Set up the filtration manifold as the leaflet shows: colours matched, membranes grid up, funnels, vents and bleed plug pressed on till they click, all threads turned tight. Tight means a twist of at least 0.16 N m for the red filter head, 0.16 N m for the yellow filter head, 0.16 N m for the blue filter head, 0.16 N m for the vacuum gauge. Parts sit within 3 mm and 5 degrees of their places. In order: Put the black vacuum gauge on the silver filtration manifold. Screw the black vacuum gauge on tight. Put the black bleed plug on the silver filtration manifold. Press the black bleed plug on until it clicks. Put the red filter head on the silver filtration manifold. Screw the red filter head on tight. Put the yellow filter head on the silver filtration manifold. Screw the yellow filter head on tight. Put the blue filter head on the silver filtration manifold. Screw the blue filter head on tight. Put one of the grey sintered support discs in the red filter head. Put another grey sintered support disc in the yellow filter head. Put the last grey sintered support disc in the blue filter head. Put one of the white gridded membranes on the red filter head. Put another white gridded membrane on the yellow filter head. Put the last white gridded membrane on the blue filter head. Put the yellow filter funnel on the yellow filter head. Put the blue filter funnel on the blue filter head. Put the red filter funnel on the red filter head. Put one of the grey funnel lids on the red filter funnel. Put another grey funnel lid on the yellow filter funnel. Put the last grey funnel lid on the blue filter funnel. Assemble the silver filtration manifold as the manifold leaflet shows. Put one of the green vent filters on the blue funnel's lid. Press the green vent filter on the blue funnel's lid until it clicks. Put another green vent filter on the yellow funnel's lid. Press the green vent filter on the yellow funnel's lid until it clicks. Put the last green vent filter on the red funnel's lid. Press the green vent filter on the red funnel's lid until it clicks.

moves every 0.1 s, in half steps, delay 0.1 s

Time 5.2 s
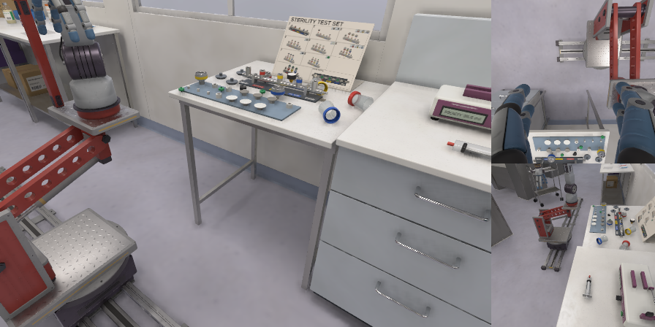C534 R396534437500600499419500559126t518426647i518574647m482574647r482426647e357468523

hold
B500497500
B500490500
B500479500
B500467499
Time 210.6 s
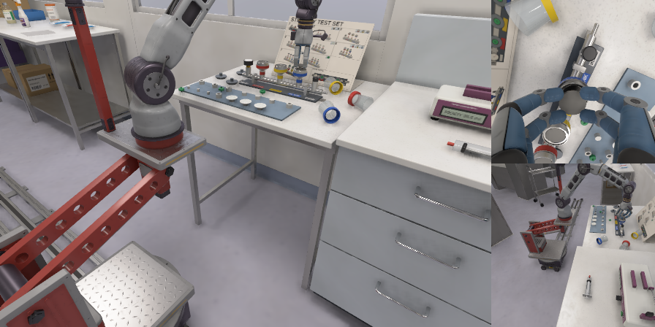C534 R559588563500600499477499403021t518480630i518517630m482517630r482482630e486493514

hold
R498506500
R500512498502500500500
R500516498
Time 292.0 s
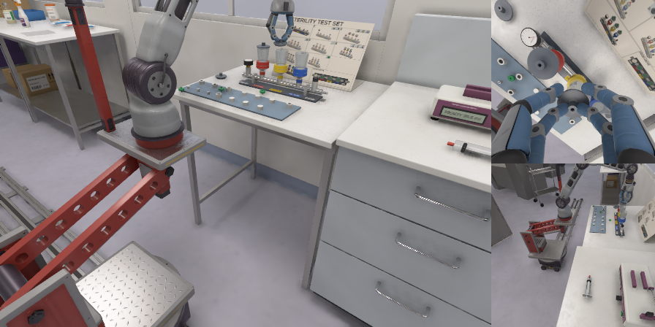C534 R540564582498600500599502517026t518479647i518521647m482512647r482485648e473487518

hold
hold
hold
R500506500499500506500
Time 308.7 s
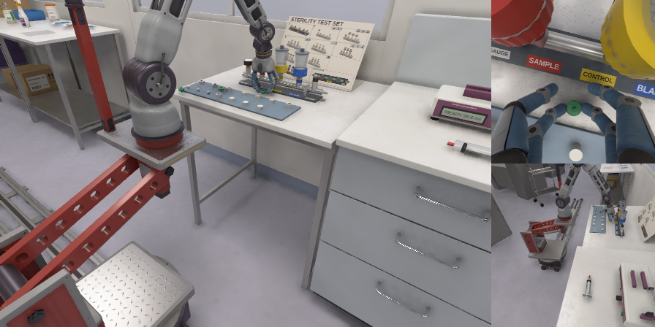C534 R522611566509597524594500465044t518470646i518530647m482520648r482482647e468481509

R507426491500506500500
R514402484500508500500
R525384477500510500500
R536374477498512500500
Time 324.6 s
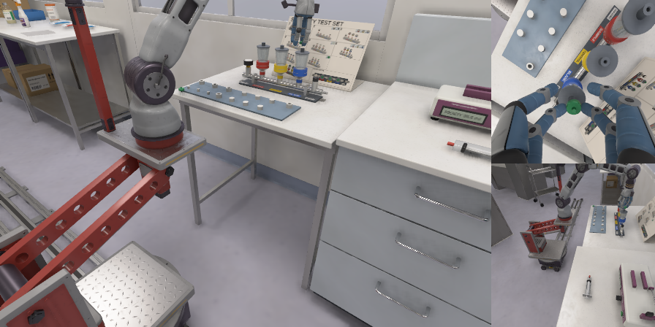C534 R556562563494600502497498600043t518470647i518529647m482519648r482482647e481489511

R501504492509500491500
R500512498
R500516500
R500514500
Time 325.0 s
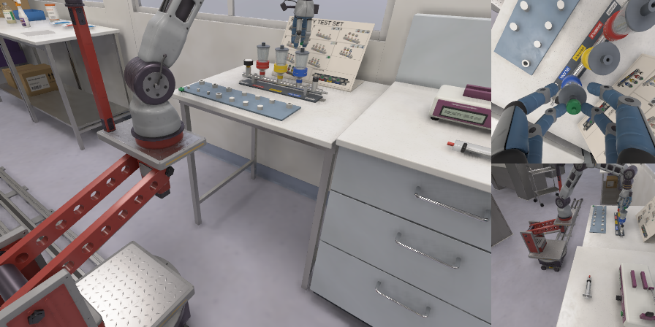C534 R556564562497600505497495600043t518470647i518529647m482519648r482482647e479487509

R500512500
R500512500
hold
R500502500
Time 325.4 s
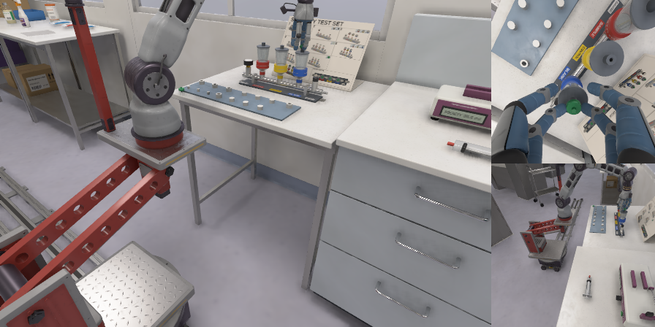C534 R556566562497600505497495600043t518470647i518529647m482519648r482482647e479487509

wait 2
Rm500496499r500502500
Rm500499500r500501500
Rt500499500m500501500r500499500
Ri500501500
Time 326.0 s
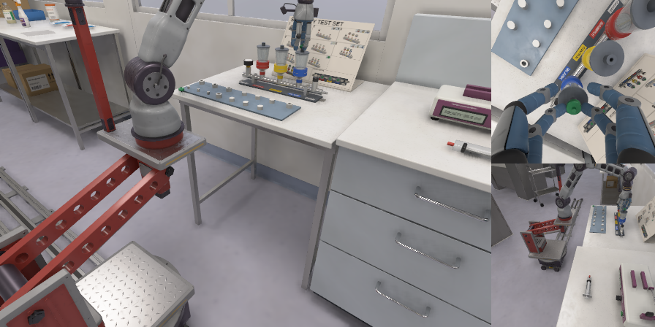C534 R556566562497600505497495600043t518470647i518529647m482520648r482481648e479487509

Rt500498500i500502500m500501500r500499500
Rt500498500i500503500m500501500r500499500
Rt500495500i500506500m500505500r500494500
Rt500495500i500506500m500508499r500491499
Rt500497500i500504500m500510499r500489499
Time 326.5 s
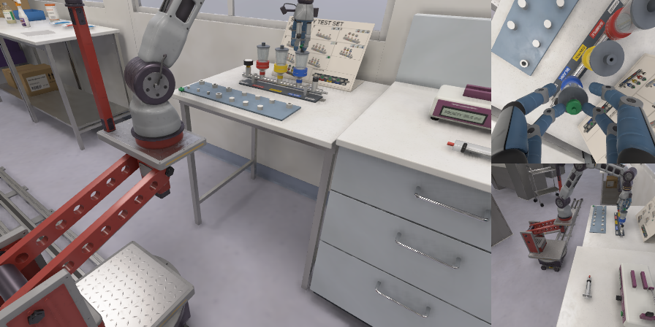C534 R556566562497600505497495600053t518466647i518534647m482524648r482476647e479487509

Ri500501500m500509499r500491499
Rt500502500i500498500
Rt500503500
Ri500497500m500501500
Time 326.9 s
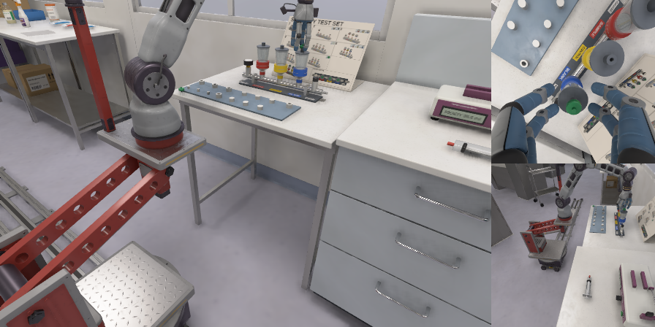C534 R556566562497600505497495600051t518467647i518534647m482533647r482468646e479487509

hold
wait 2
R500484500
R500470498
R499470482
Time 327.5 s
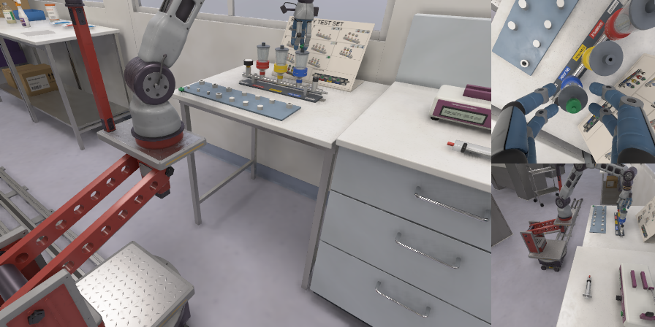C534 R556562562497600505497495600050t518467647i518533647m482533647r482468646e479486509

R499482465
R500492460
R500500468
R500508482
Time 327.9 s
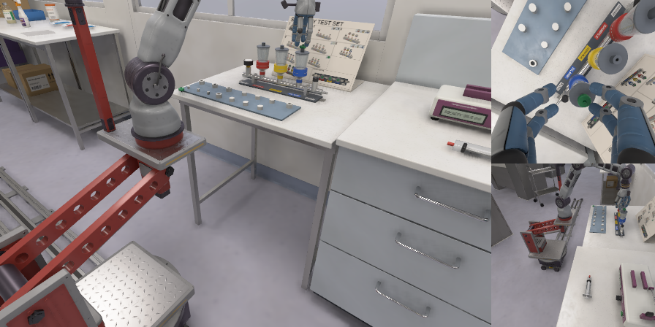C534 R556561556497600505497495600050t518467647i518533647m482533647r482468646e477484505

R499512492
R500516500
R500518500
R500522500m500499500
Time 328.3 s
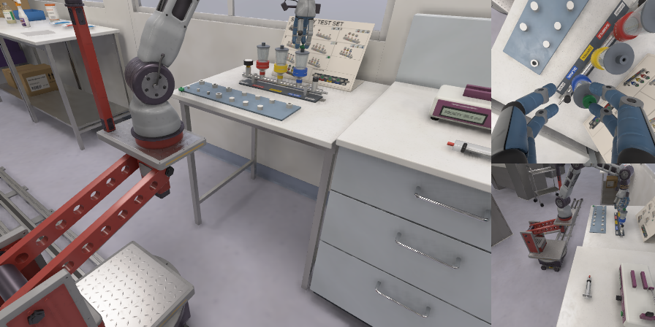C534 R556563555498600506497494600049t518467647i518533647m482533646r482468646e477484504

R500526498
R500530498
R500532498
R500532498m500499504
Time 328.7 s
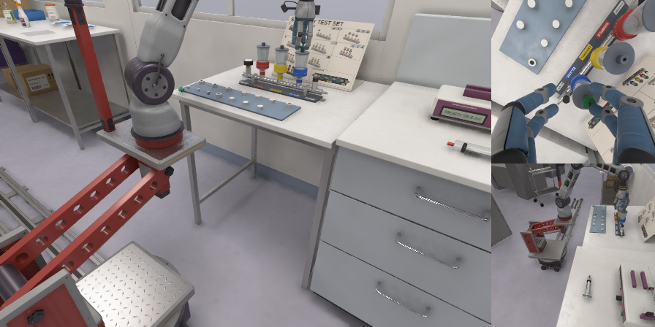C534 R556563555499600508496492600049t518467647i518533647m482533643r482468646e476483504

hold
hold
R500510498m500499506
R496492497
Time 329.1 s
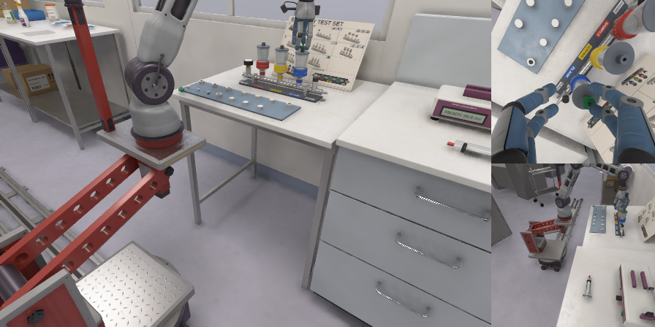C534 R556563555499600508496492600049t518467647i518533647m482533646r482468646e476483504

R484478502493492505500m500499505
R463468505493480505500
R430474508495472505500m500499499
R400490510495470505500m500500497
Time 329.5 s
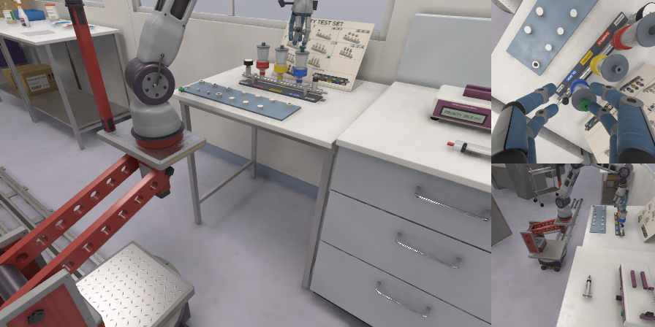C534 R549558555496600504485495599049t518467647i518533647m482532650r482468646e472481503

R375508515497470504500
R369516516497472504500
R365524515497476504500
R367530514497478504500
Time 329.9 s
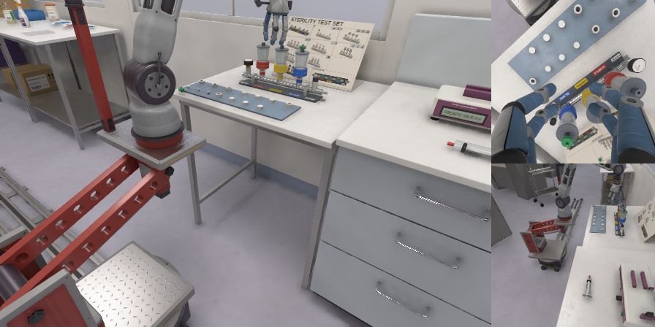C534 R523561558493600501467496594049t518467647i518533647m482532647r482468646e457474500

R365532514497478504500
R367536514497480504500
R367538516497480504500
R369540516499480504500
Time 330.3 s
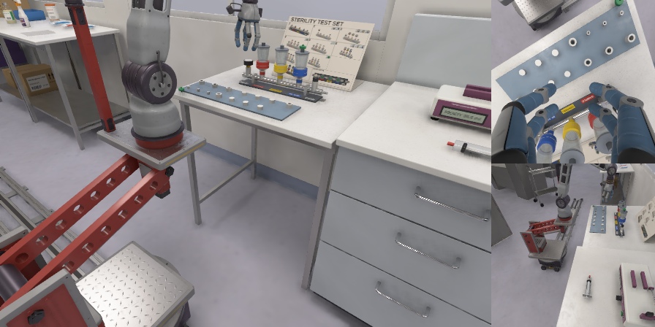C534 R496568561492600498453498588049t518467647i518533647m482533647r482468646e445470495

R369542514499480504500
R369544514498480502500
R371546514498480502500
R371548514497480504500
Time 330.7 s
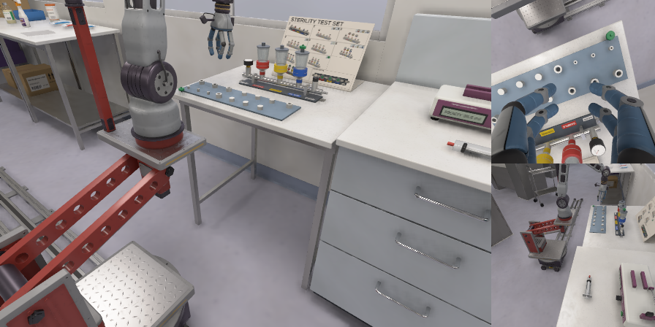C534 R469577564491600495441499581049t518467647i518533647m482533647r482468646e437469493

R373550515497478504500
R373552515498476502500
R381550514498476502500
R391548513497476504500
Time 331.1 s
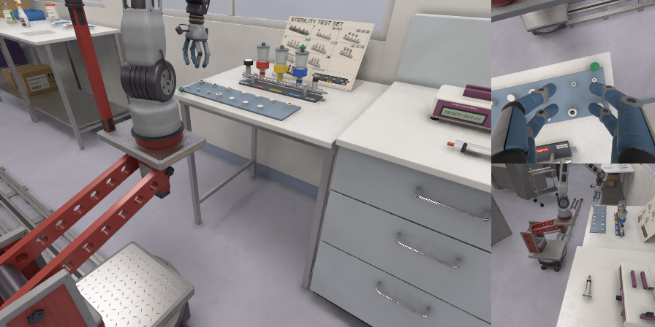C534 R444587566492599492429500571049t518467647i518533647m482533647r482468646e433470497

R410544512497476504500
R430534510498476502500
R461520507498484502500
hold
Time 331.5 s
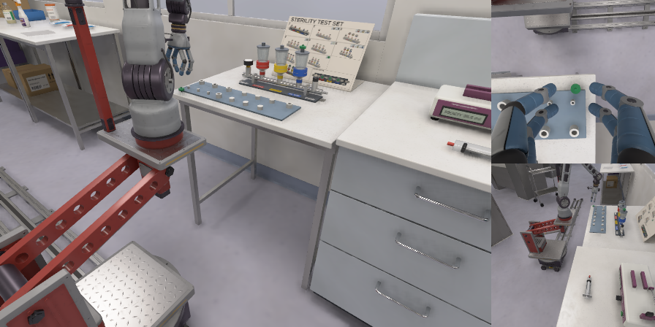C534 R430594568492599489419501559049t518467647i518533647m482533647r482468646e430471503

R498500500
hold
hold
R500528498t500501500m500499500
R501554496t500505499i500493499m500493499r500507499
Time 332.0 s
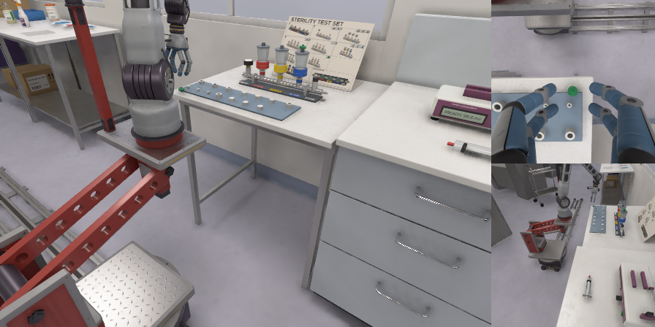C534 R429595568492599489419500559049t518467647i518533647m482533647r482468646e430471504

R499572494t500502500i500498500m500498500r500501500
R497568494t500504499i500496499m500496499r500504499
R497558494t500499500i500501500m500501500r500499500
R497540495
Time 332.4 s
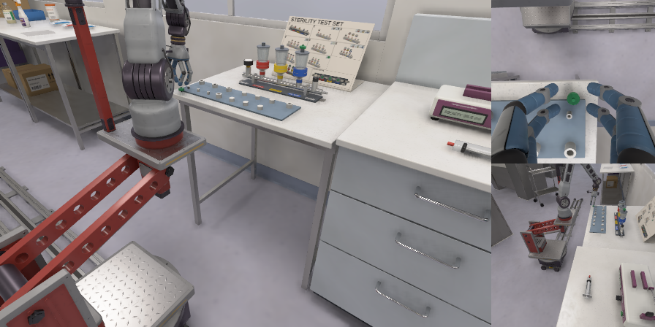C534 R429608567492599488419500559042t518471646i518529646m482529646r482471646e430474514

R499520496r500499501
hold
R500500500
hold
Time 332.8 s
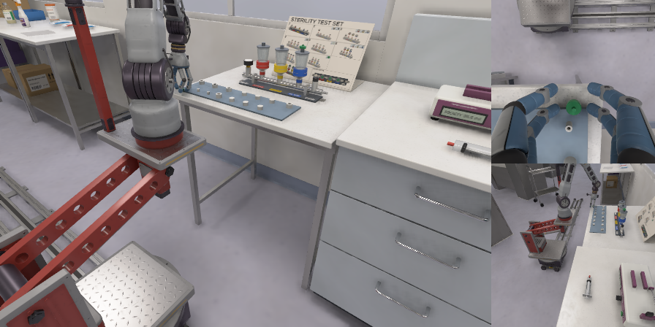C534 R429612566492599488419500559044t518470646i518530646m482530646r482470647e430475515

hold
R498500500
R496498499
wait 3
Rm500496501r500504501
hold
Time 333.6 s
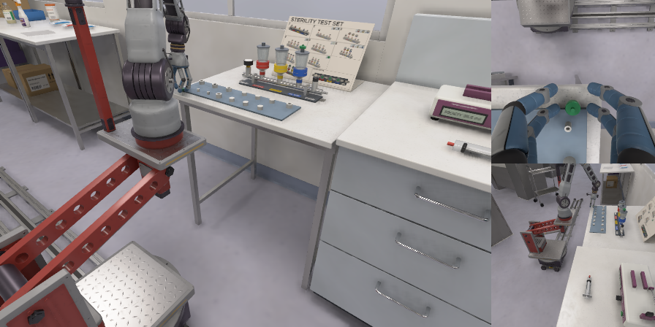C534 R428611566492599488419500559044t518470646i518530646m482528647r482471647e430475515

Rm500496501r500505500
Rm500495500r500506500
Rm500495500r500506500
Rm500494500r500506500
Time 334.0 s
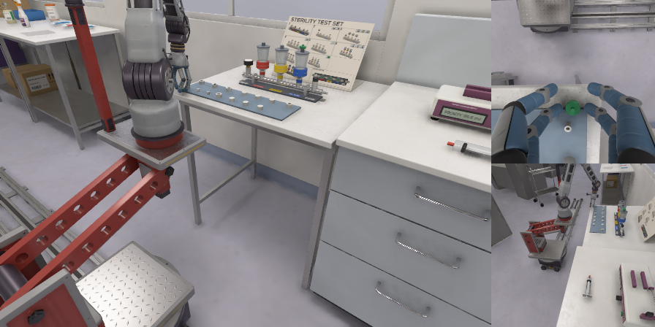C534 R428611566492599488419500559044t518470646i518530646m482524647r482477647e430475515

Rm500494500r500506499
Rm500494499r500507499
Rm500494499
Rm500494499r500506499
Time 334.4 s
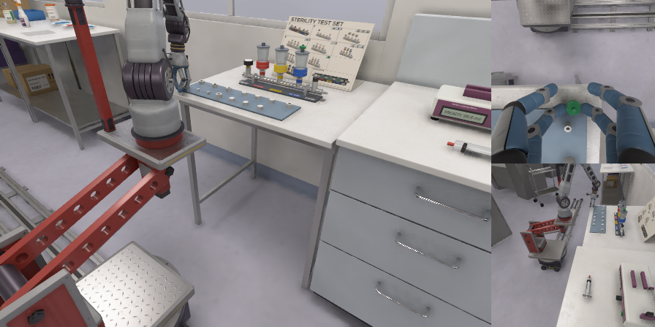C534 R428611566492599488419500559044t518470646i518530646m482520647r482481647e430475515

Rr500507499
Rm500493499
Rr500508498
R508490501500510500500m500492498r500509497
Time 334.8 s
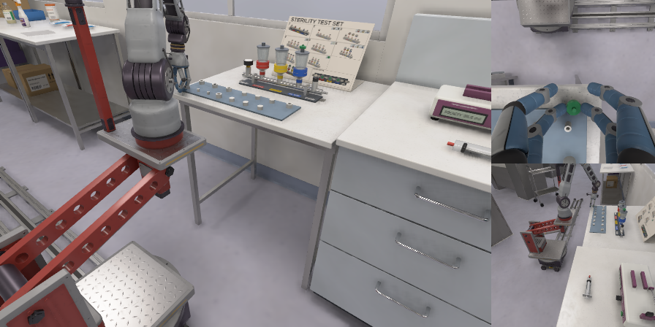C534 R428611566492599489419500559044t518470646i518530646m482519648r482482648e430475515

R520468503502530498500m500491497
R540446504504546499500
R560430506504554499500
R581424509502556498500
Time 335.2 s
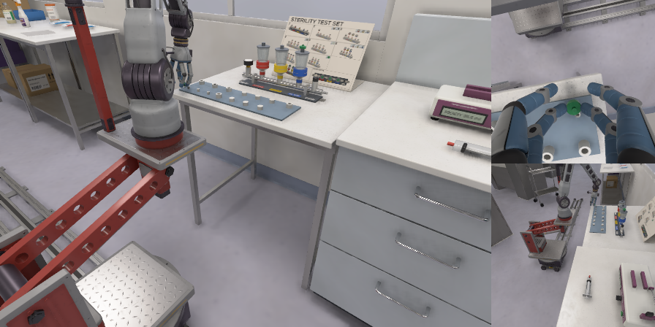C534 R437600567489599494442498581044t518470646i518530646m482519648r482482648e432472506

R595420511502554498500
R603420512502550498500
R607422513502548498500
R611428513502546498500
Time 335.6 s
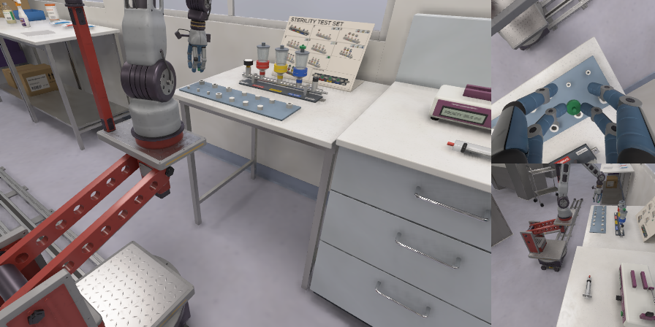C534 R458584570489599500473497596044t518470646i518530646m482519648r482482648e436470497

R613432514504546499500
R615436514504544501500
R615438514502544500500
R619444517502544500500
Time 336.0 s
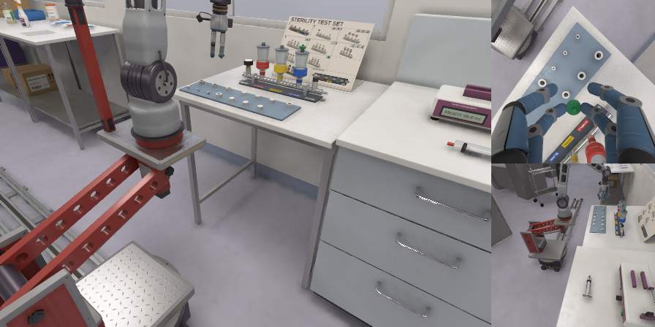C534 R478573573489599505501495600044t518470646i518530646m482519648r482482648e441470497

R619448517502544498500
R623454515502546498500
R623456515502548500500
R625462515504550501500
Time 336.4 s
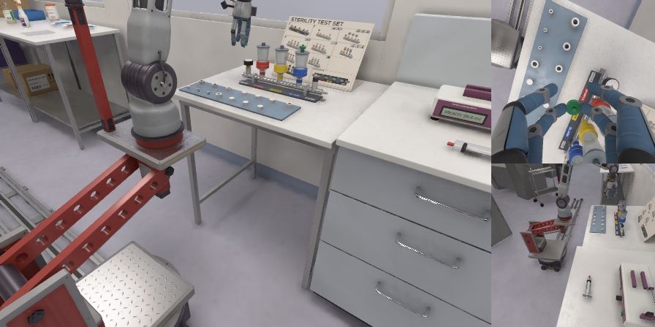C534 R503563576491599510532493594044t518470646i518530646m482519648r482482648e450473501

R627470518504552501500
R623480515504556501500
R617490516506558501500
R595502511506558501500
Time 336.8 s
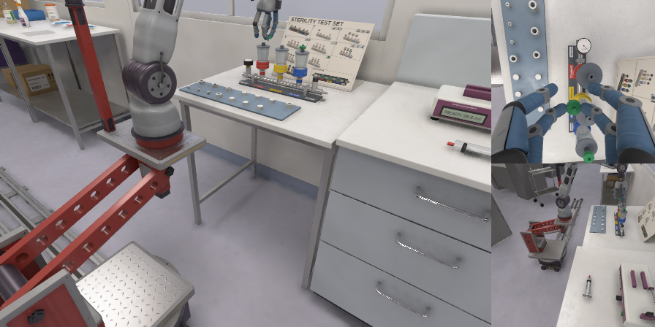C534 R528558579494599516565491575044t518470646i518530646m482519648r482482648e462478507

R571520510506556501500
R544524506504544501500
R520516503
R504504501502506498500
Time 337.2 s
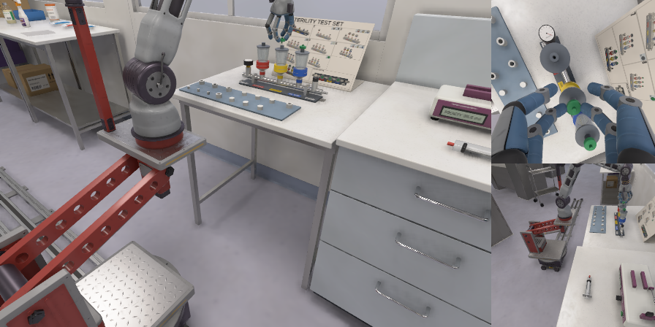C534 R538562581499598520585490553044t518470646i518530646m482519648r482482648e468481509

hold
R500500500
hold
R500506498502500500500
R498514498
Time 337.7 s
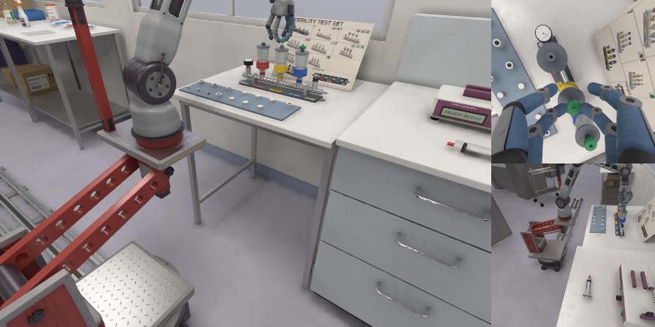C534 R538562581499598521585489552044t518470646i518530646m482519648r482482648e468481509

R498516498502500500500
R500516498
hold
R500504500
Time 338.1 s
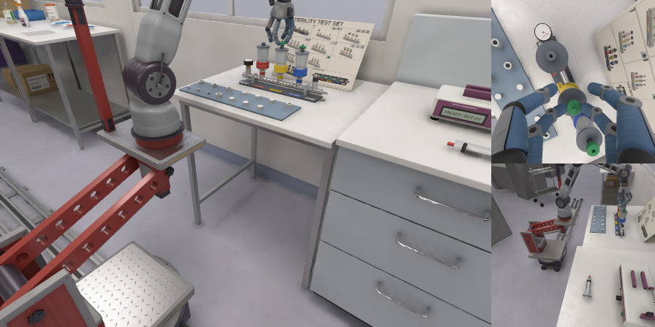C534 R538565580499598522585489552044t518470646i518530646m482519648r482482648e468481508

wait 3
Rm500498499r500502499
Rm500499500r500501500
Rt500499500m500501500r500499500
Ri500501500
Rt500498500i500502500m500501500r500499500
Rt500498500i500503500m500501500r500499500
Rt500495500i500506500m500505500r500494500
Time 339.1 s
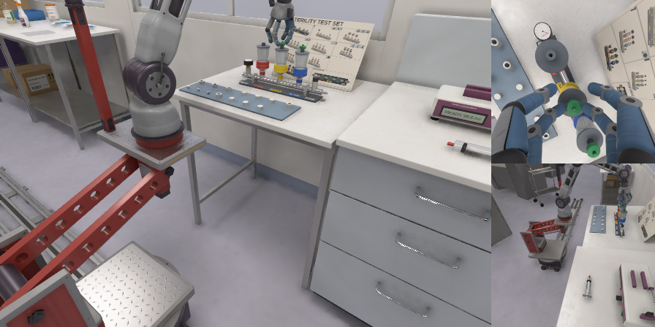C534 R538565580499598522585489552047t518468646i518531646m482521648r482480648e468481508

Rt500495500i500506500m500508499r500492499
Ri500504500m500510499r500490499
Rt500499500i500501500m500509499r500490499
Rt500501500i500499500
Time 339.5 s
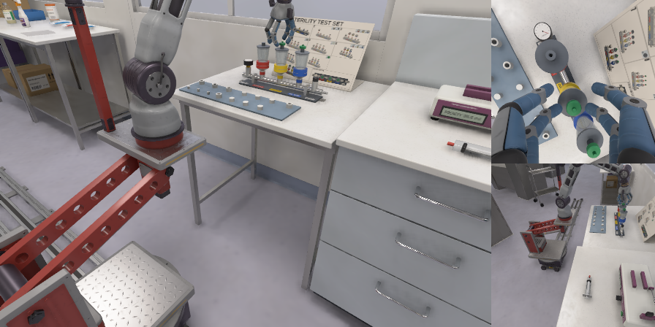C534 R538565580499598522585489552057t518463646i518536646m482530647r482471647e468481508

Rt500502501i500498501
Rt500503501i500497501
Rt500502500i500498500
hold
hold
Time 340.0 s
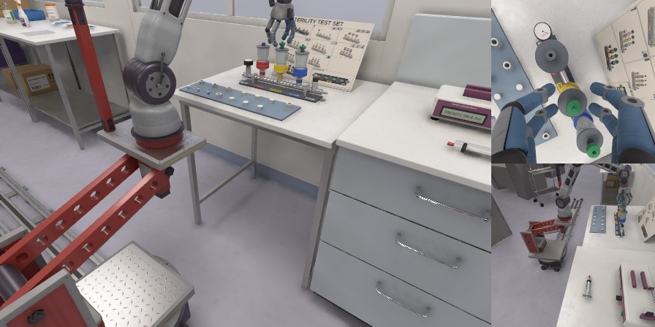C534 R538565580499598522585489552051t518466647i518533646m482533647r482467647e468481508

R500488500
R498476498
R485476490
R472486482
R467494479
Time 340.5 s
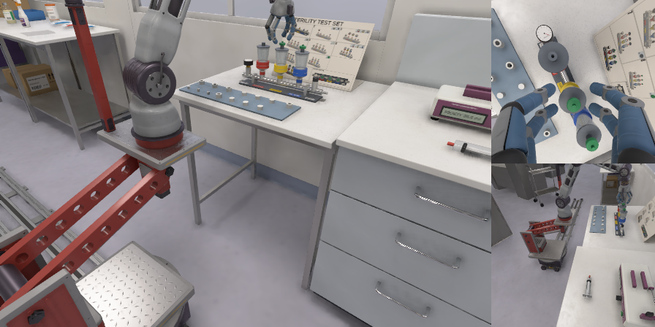C534 R536561579499598522585489552051t518466647i518533646m482533647r482467647e465479506

R472500482
R483508490
R494512497
R500516500
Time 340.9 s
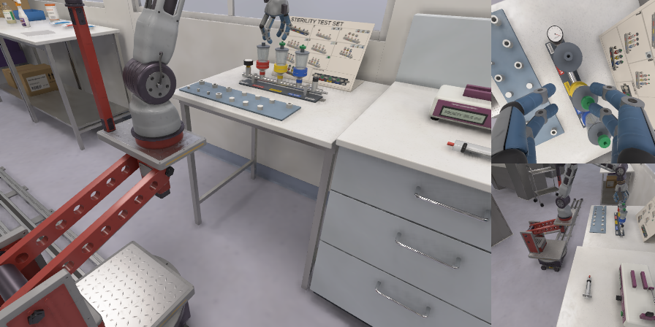C534 R532562576499598522585489552051t518466647i518533646m482533647r482467647e462477504

R500516500
R500520500500500502500
R500524500
R500528500
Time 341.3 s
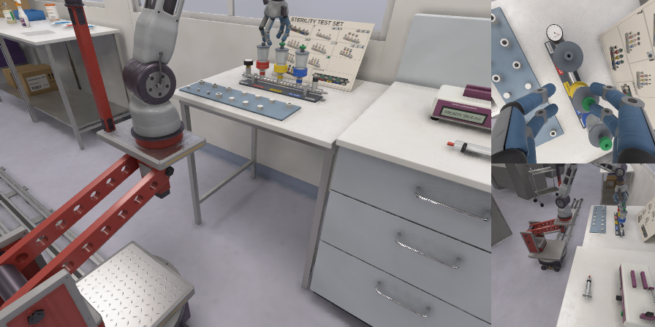C534 R532563576500597523584488552051t518466647i518533646m482534645r482467647e462477504

R498530500
R498530500m500499503
hold
Rm500499504
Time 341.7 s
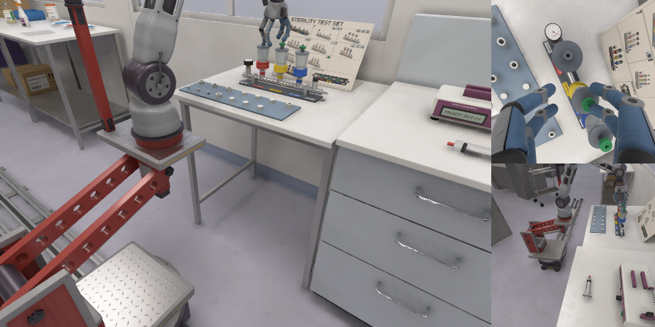C534 R532563576502597523584486552051t518466647i518533646m482534644r482467647e461477504

Rm500499505
hold
R498518498m500499505
R498502498m500500505
R501480496
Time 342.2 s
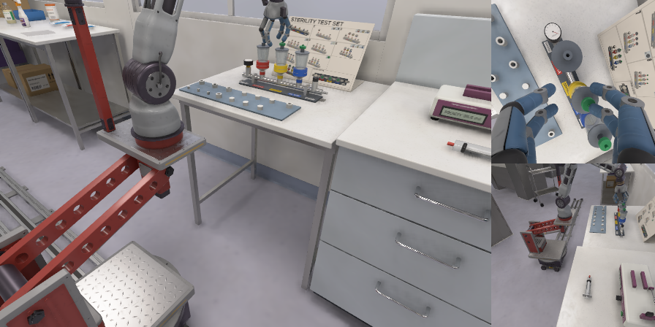C534 R532563576502597523584486552051t518466647i518533646m482534646r482467647e461476503

R507452491m500499503
R523432467498502502500m500499500
R540432431496502497500m500500498
R553450396493502493500m500500497
